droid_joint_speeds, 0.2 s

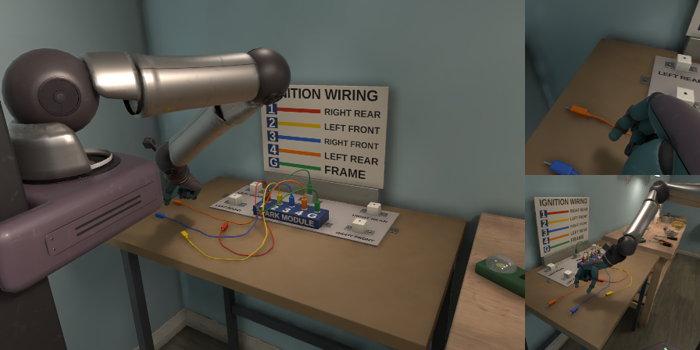R joints 28 92 54 104 17 -40 -38, 545 229 71, 5 54 -84, 99 -13 -3, 26, tips 15 18 124, 15 75 125, 7 44 74, -10 41 66, -22 39 59. Torso joints 882. Base. Camera -294 -489 503, 84 43 -33, 44 -90 -5

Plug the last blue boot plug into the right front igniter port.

[0.20, 0.65, 0.10, -0.20, -0.77, 0.17, 0.31, 0.73, 0.000, 0.000, 0.000, 0.000, 0.000, 0.000, 0.000, 0.000, 0.000, 0.000, 0.000, 0.000, 0.000, 0.000, 0.000, 0.000, 0.000, 0.000, 0.00]
